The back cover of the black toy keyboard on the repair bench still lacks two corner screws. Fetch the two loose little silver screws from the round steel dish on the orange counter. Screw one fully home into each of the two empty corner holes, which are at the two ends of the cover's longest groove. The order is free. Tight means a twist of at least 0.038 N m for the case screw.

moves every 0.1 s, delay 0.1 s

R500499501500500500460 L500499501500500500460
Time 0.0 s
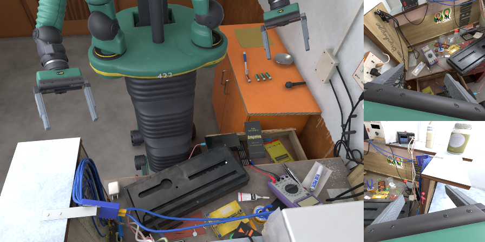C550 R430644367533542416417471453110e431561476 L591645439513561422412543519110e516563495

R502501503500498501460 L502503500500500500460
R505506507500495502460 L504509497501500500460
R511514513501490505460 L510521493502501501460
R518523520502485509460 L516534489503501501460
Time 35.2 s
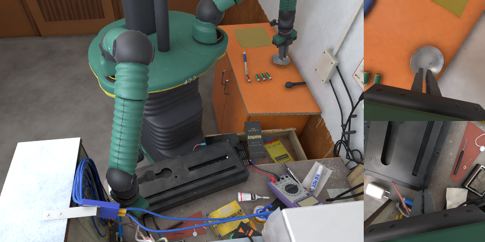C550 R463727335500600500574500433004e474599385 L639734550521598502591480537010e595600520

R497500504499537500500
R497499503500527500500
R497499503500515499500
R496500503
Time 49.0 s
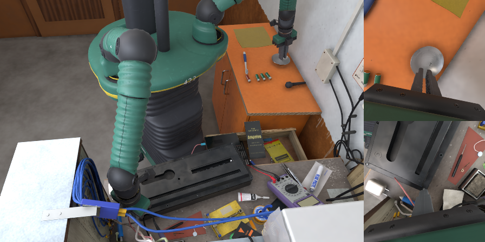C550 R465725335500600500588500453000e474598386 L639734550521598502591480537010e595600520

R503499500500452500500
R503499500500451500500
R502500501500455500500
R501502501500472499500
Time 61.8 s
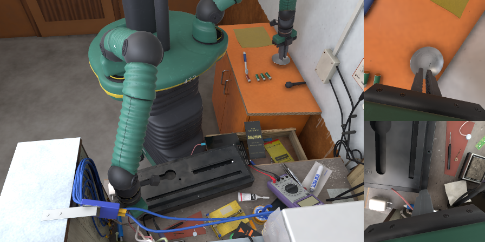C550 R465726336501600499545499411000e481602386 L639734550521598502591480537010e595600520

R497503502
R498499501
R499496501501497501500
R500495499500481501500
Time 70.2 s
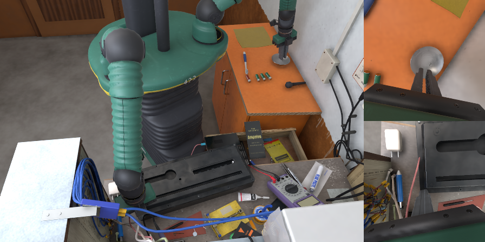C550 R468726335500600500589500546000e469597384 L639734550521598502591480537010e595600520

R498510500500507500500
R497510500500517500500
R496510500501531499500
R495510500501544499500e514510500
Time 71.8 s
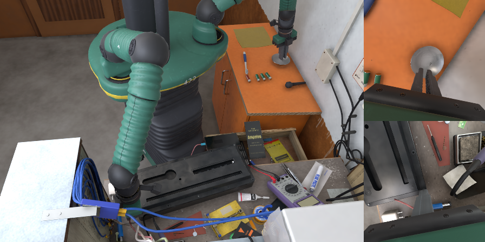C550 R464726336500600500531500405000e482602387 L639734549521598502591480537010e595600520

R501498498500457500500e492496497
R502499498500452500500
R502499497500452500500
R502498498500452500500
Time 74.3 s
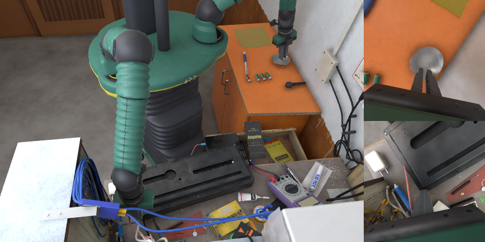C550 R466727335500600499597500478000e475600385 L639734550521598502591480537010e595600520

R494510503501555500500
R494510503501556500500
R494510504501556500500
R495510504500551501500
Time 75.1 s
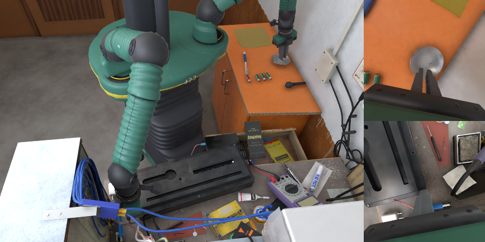C550 R464727336501600499526499403000e482602387 L639734550521598502591480537010e595600520

R499496499500480501500
R501497498500462501500
R502498497500453500500
R501498498500452500500
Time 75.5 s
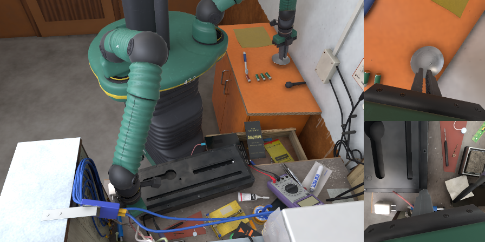C550 R465726336500600500558500419000e482601387 L639734550521598502591480537010e595600520

R501499498500452500500
R502499499500451500500
R503499499500451499500
R504499499500452499500
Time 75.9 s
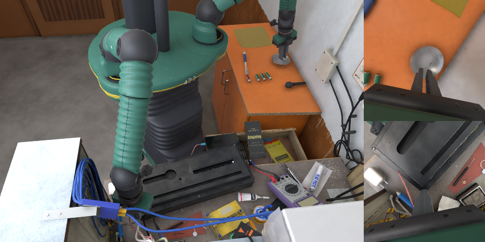C550 R466726335500600500597500477000e476599386 L639734550521598502591480537010e595600520

R504498497500452500500
R504499497500455500500
R502499498500471500500
R500499500500489500500
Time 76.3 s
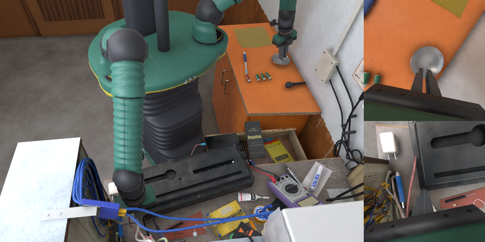C550 R468726334500600500590500544000e469598384 L639734550521598502591480537010e595600520

R499499500
hold
hold
R498501503
R497503505
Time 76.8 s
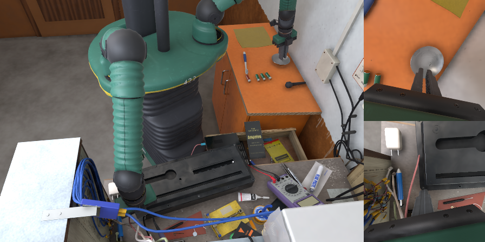C550 R468726334500600500589500545000e469598384 L639734550521598502591480537010e595600520

R498504504
R499506502
R499508501
R499511501500502500500
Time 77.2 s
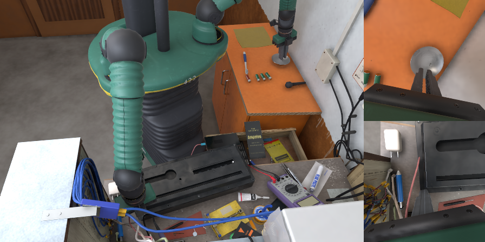C550 R468727335500600500589500545000e469598384 L639734550521598502591480537010e595600520

R498511500500511500500
R497511500501523499500e509509498
R496511500501537499500
R495511501501548500500
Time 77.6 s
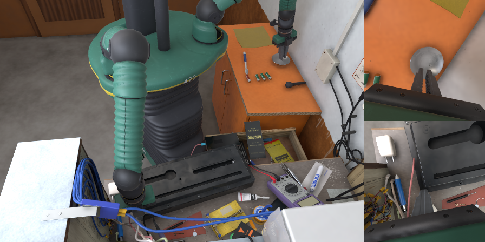C550 R467727335500600500599500516000e472599384 L639734550521598502591480537010e595600520

R494511501500554500500
R494511502500555500500
R494511503500555500500
R495511504501555500500
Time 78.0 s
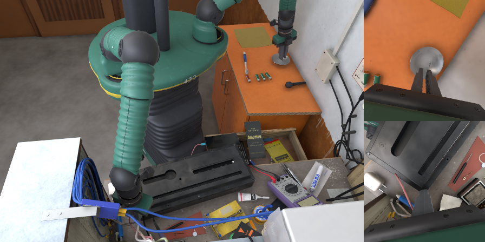C550 R465727335501600499581499442000e478601385 L639734550521598502591480537010e595600520

R495511504501555500500
R496510504501552501500
R497507503500534501500
R498504502
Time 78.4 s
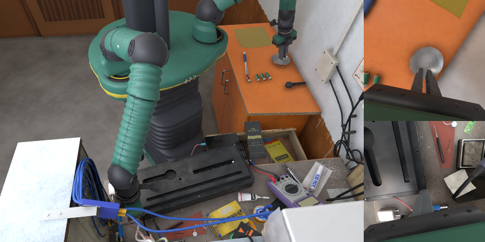C550 R464727336501600499527499404000e482603387 L639734550521598502591480537010e595600520

R499500501
R499496501501497501500
R500496500501481500500
R501496498500463500500e493496498
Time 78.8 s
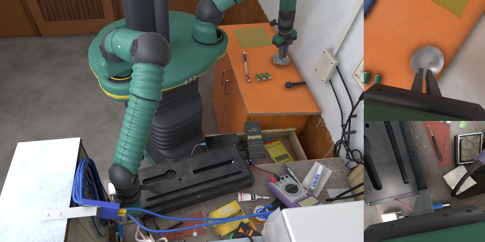C550 R464726336500600500530500405000e483602388 L639734549521598502591480537010e595600520

R501498497500453500500e491495497
R502499498500451500500
R502499498500451500500
R502499499500452499500
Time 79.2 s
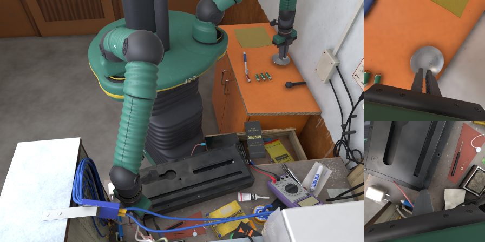C550 R465726335500600500583500444000e479600387 L639734550521598502591480537010e595600520

R502498499500452499500
R503499499500451500500
R504499497500451500500
R505499497500455500500
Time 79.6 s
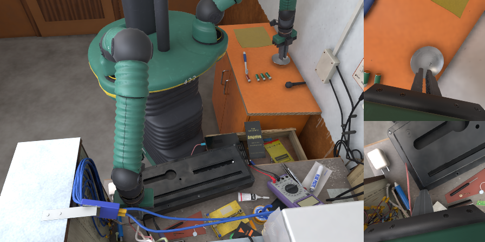C550 R467726335500600500599500512000e473598385 L639734550521598502591480537010e595600520

R503499498500472500500e497501499
R500499500500489500500
hold
hold
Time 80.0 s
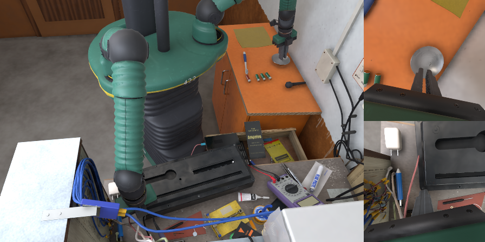C550 R468725334500600500589500545000e470598385 L639734550521598502591480537010e595600520

hold
R498501502
R497503504
R497505504
R498506502
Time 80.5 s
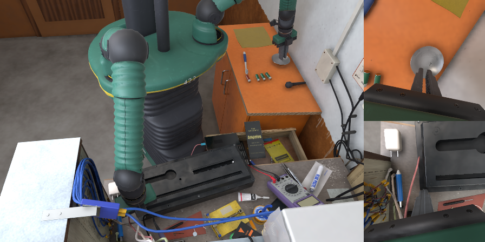C550 R468727335500600500589500545000e470598384 L639734550521598502591480537010e595600520

R498508501
R498511501500502500500
R498511500500509500500
R497511500501518499500
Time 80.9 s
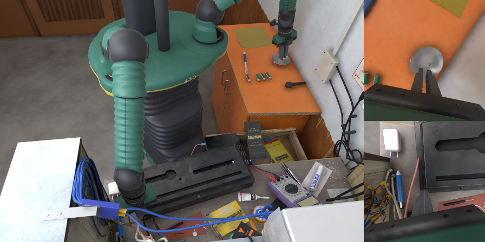C550 R468727335500600499591501540000e471599384 L639734550521598502591480537010e595600520

R496511500501530499500
R495511500501539500500
R494512501501543500500
R494511501500541500500
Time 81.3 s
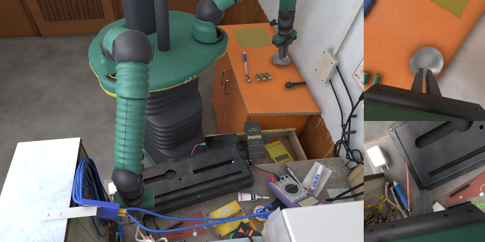C550 R467727335500600500600500499000e473600384 L639734550521598502591480537010e595600520

R495508502500527500500
R497504502
R498500501
R499496501500497501500
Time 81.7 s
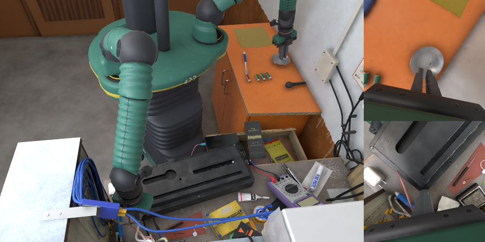C550 R466727335501600500595499469000e475600385 L639734550521598502591480537010e595600520

R501496501500479500500
R503496500500458500500
R504498498500448500500e491497497
R505498496500450500500
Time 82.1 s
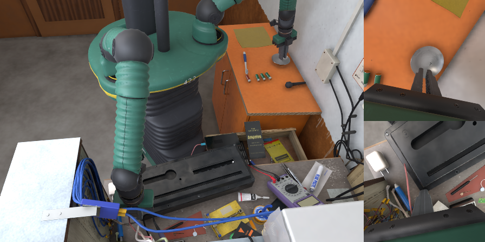C550 R467726334500600500598500518000e472598385 L639734550521598502591480537010e595600520

R503499497500468500500
R500499499499488500500
hold
R499499501500500500500
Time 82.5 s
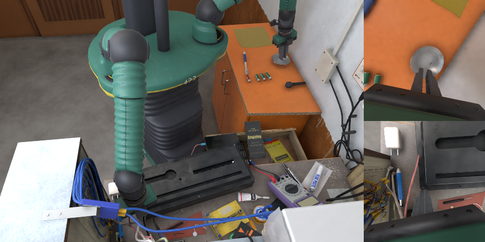C550 R468726334500600499589500545000e471598384 L639734550521598502591480537010e595600520

hold
hold
R499499500 L500499500498501500500
L501501501496501501500
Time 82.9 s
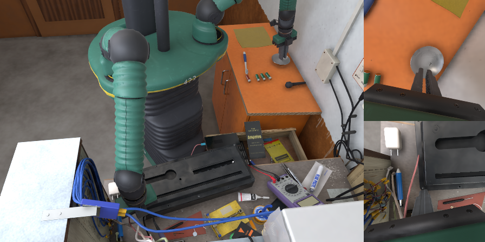C550 R468726334500600500589500545000e471598384 L639734549520598501591480537010e595601521

L504504503493503503500
L506506504490504504500
L507507505488505504500
L507507504488505504500
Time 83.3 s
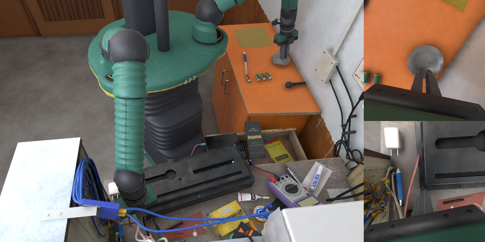C550 R468726334500600500589500545000e471598384 L642736551516598490593489534010e598606523

L506508504489504503500
L504509503492503502500
L501509501495502501500
L500507500
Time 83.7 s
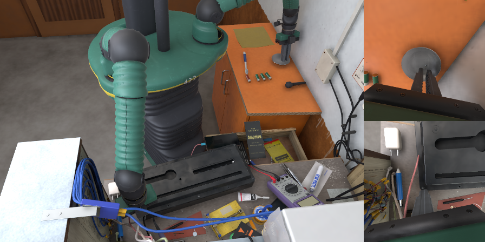C550 R468726334500600500589500545000e471598384 L644741552509596475595498530010e600619530

L499504500
L499501500
hold
L499500500
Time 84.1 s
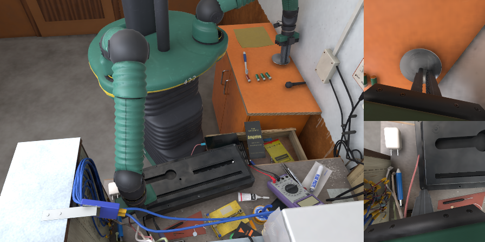C550 R468726334500600500589500545000e471598384 L644742552510596475596498530010e600620531

hold
hold
L499500500500500500490
hold
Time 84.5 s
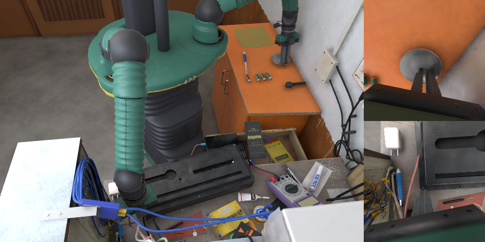C550 R468726334500600500589500545000e471598384 L644743552510596475595498530010e600620531

hold
hold
hold
hold
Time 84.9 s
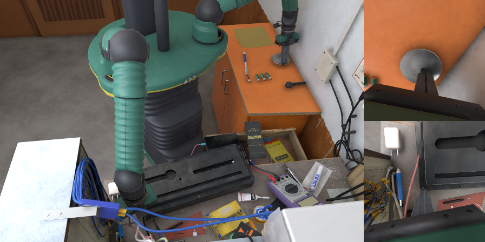C550 R468726334500600500589500545000e471598384 L644743552510596475595498530001e600620531

R499492501500500500513 L498492499
R499484501500501500500 L497483498
R500474505500508499500 L494469494500499500500
R502469510500516499500 L490459487499498499500
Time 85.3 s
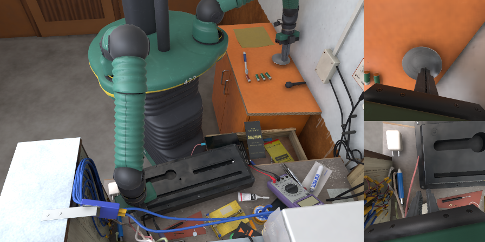C550 R469720334500600500591500541013e471594387 L643737551510596475595498530001e599614529

R509475518502525497500 L487456470496495498500e486455482
R518485527504530493500 L486460453493491496500e482454480
R533494538508528485500 L486466441491489495500
R547497545510522478500 L487470436490488495500
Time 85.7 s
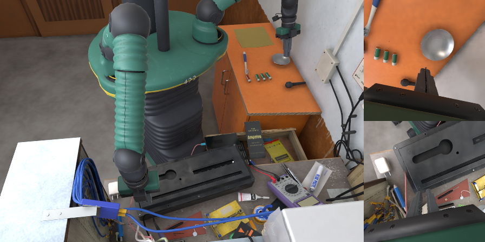C550 R475713343508600502599492508013e472588393 L639722537517594471592496539001e593599524

R556497546512521476500 L487474435490488496500
R560496542514523479500 L488477434490488496500
R560495535516527485500 L490480433489488498500
R557493529518530491500e514502505 L492482433488488500500
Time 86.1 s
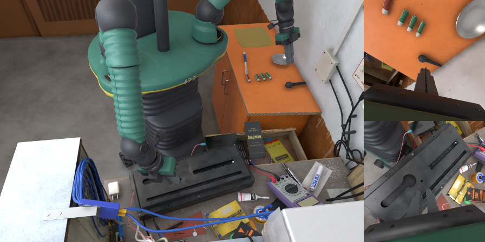C550 R502712362541591511587465466013e466583395 L633711506530587461582498557001e581582517

R554492524520531497500e522502508 L494485432487488502500
R550492520520530500500e523503509 L495487432487489504500
R545493516519529501500 L498490431486490507500
R539494514517527502500 L500492430485491510500
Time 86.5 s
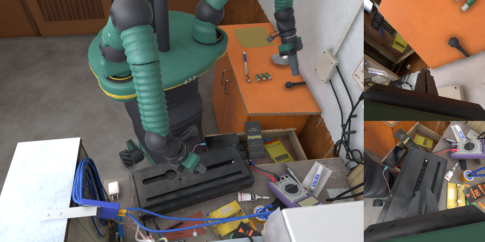C550 R521710370548587515565477428013e474584398 L631707481532582453572511568001e578579512

R532494512514522502500 L500494430485491512500
R525495510511517501500 L499496430485492514500
R516496507507512500500 L494497430486492516500
R509497503504507500500 L488497431488492518500
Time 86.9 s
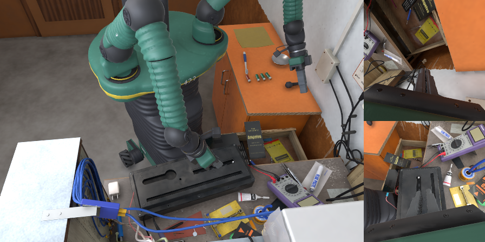C550 R534708374550585517541494409013e480585401 L630706452523577440558538572001e582581505

R504498501502503500500 L481497433490492519500
R500498500 L474497436492492520500
L467497439495492521500
L461497442497493522500
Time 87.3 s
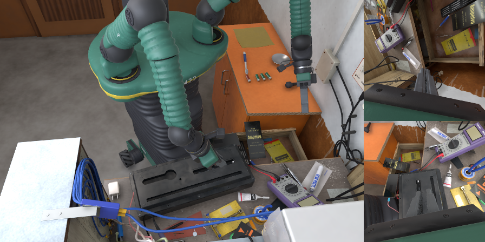C550 R536708374551585517537496407013e481585402 L621705424509574433535560572001e586586495

L456499446499493522500
L452500450502493522500
R499499501 L447502455506493521500
L444503459509493521500
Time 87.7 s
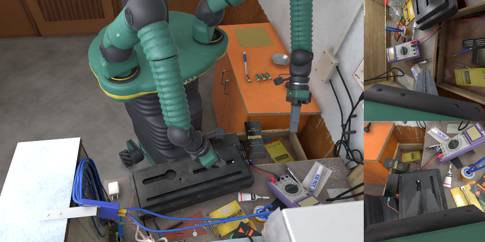C550 R536707374551584517537496407013e481585402 L603706402492575435507566575001e586588483

L440504464512492521500
L438505468515492520500
L436506473518493519500
L435506477520494518500
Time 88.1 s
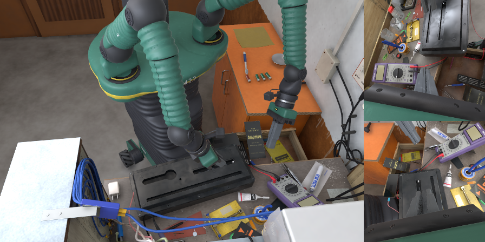C550 R536708374551584517537496407013e481585402 L577709388475582448481548586001e576588464

L438506480520494517500
L443506482518495516500
L453504485515495513500
L463502489512496510500
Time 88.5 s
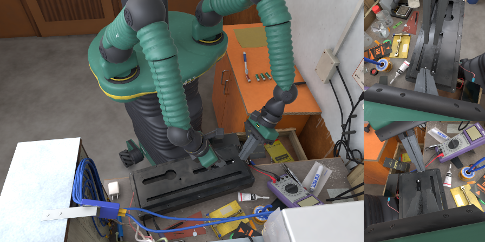C550 R535708374551584517537496407013e481585402 L552712380458586470467517593001e561592447

L475501493507497507500
L485500497504499505500
L494499499
L498499500
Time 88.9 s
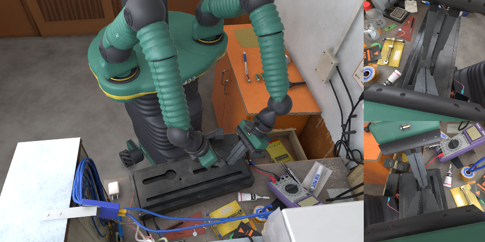C550 R535708374551584517537496407013e481585402 L543713377451584477463504593001e556596441

hold
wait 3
R500498501 L500498501
R501498501
hold
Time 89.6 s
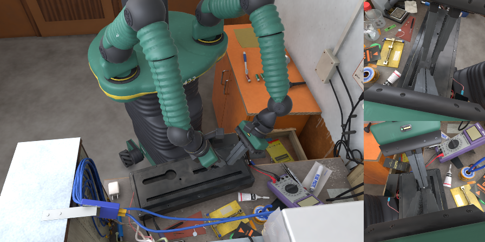C550 R536707374551584517537496407013e481585402 L543713377451584477463504593001e556597441

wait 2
R500499501
R501500502
R503502502
R504504502
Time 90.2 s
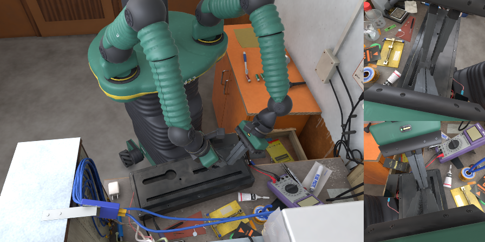C550 R536708375551584517537496407013e481585402 L543713377451584477463504593001e556597441

R504505502
R503505502
R503504502
R502503502
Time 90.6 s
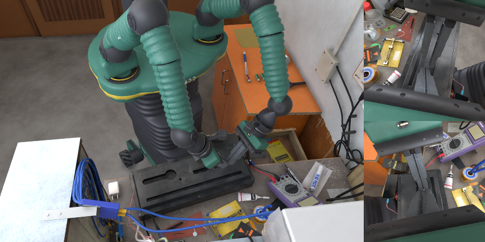C550 R538710375551584517537497407013e483587401 L543713377451584477463504593001e556597441

hold
R501500501
hold
hold
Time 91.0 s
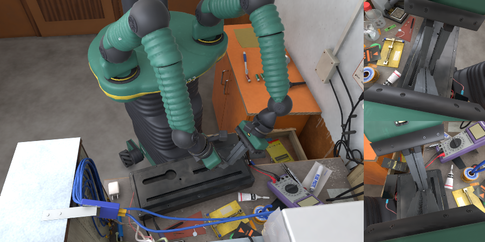C550 R539712375551584517537496407013e483588400 L543713377451584477463504593001e556597441

hold
R499498501500500500487
hold
hold
hold
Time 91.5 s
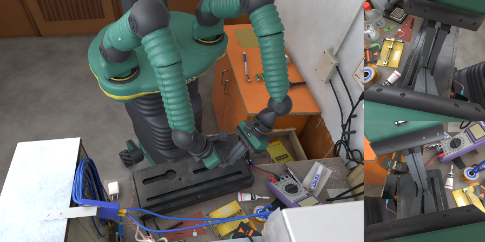C550 R539711375551584517537496407004e483588400 L543713377451584477463504593001e556597441

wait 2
L500499501500499500510
L500499501500499500509
L500498501500500500500
L500498501
